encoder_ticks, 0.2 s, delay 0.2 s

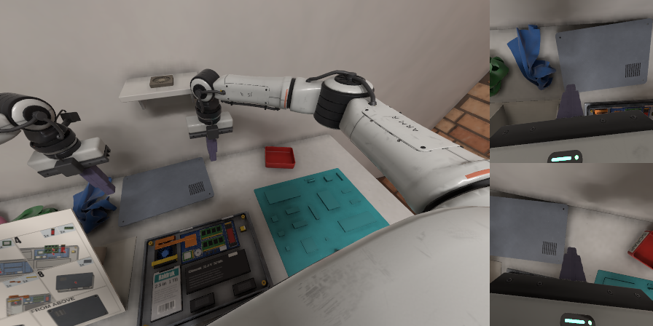R joints 87 20 -91 68 -93 82 52, 585 -103 939, 8 6 -100, -7 -100 -6, 0. L joints 91 34 -94 74 -89 84 -142, 569 219 949, 3 -1 -100, -3 -100 1, 0. Torso joints 400. Base. Head -24 47. Camera 143 -32 1368, 62 -28 -73, -41 -91 0
3044,2272,1013,2817,992,2980,2643,0,3081,2437,973,2894,1033,3009,435,0,400,0,0,2048,1774,2582

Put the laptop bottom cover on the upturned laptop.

3043,2289,1012,2854,989,2980,2663,0,3081,2437,974,2894,1033,3009,435,0,400,0,0,2048,1775,2582
